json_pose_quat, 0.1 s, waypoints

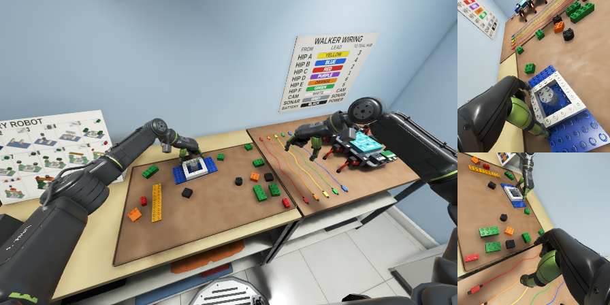R 476 -315 164, 0 1 -100, 67 75 0, 51, tips 15 2 124, 15 92 126, 6 44 74, -10 40 66, -22 39 59. L 619 100 30, -1 1 -100, -30 95 1, 65, tips 15 9 124, 16 -98 126, 6 -45 62, -10 -43 56, -22 -42 51. Base. Camera 103 -11 547, 73 -9 -68, -12 -99 0
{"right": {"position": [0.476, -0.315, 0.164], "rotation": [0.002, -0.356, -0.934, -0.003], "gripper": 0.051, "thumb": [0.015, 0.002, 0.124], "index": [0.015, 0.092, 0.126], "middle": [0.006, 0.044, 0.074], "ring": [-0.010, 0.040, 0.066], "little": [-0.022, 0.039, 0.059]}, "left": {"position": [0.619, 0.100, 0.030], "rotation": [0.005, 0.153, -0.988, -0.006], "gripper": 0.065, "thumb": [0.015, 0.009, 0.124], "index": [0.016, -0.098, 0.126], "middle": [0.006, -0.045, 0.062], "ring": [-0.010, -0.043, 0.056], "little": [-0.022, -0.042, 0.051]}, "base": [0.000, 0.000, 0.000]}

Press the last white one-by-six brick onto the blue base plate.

{"right": {"position": [0.478, -0.315, 0.164], "rotation": [0.003, -0.355, -0.935, -0.002], "gripper": 0.050, "ring": [-0.010, 0.041, 0.066], "little": [-0.021, 0.040, 0.059]}, "left": {"position": [0.620, 0.101, 0.018], "rotation": [0.009, 0.154, -0.988, -0.004], "gripper": 0.050, "thumb": [0.016, -0.025, 0.127], "index": [0.017, -0.065, 0.127]}}
